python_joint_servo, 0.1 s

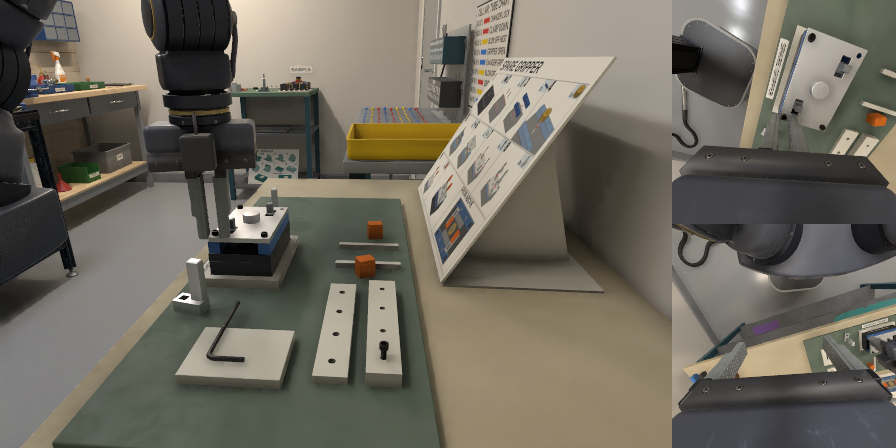R joints -48 -4 -9 113 -16 84 43, 273 -121 320, 0 0 -100, 0 100 0, 110. L joints 11 31 17 115 -43 45 -27, 408 196 84, 0 0 -100, 90 43 0, 12. Torso joints 535. Base. Camera 693 -208 266, -29 89 -36, 95 31 -1
right.servo_j([-0.839, -0.065, -0.152, 1.975, -0.280, 1.464, 0.751])
right.gripper.move(0.110)
left.servo_j([0.192, 0.543, 0.305, 2.009, -0.750, 0.792, -0.469])
left.gripper.move(0.012)
torso.move(0.535)
base.move(0.000, 0.000, 0.000)

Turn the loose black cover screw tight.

right.servo_j([-0.839, -0.065, -0.153, 1.976, -0.280, 1.463, 0.751])
left.servo_j([0.148, 0.540, 0.247, 2.004, -0.715, 0.776, -0.171])
left.gripper.move(0.000)
